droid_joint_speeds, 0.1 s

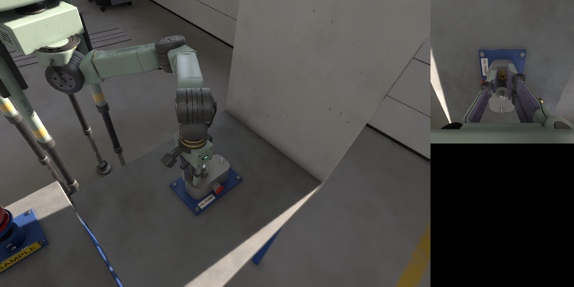R joints -38 103 79 84 78 102 56, 779 -51 931, 0 0 -100, -97 25 0, 17. Torso joints 589. Base. Camera 1012 -368 1501, -32 59 -74, 83 55 7

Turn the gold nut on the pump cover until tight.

[0.00, 0.22, 0.06, -0.10, -0.21, -0.03, -2.12, 0.86, -0.001, 0.000, 0.000, 0.00]
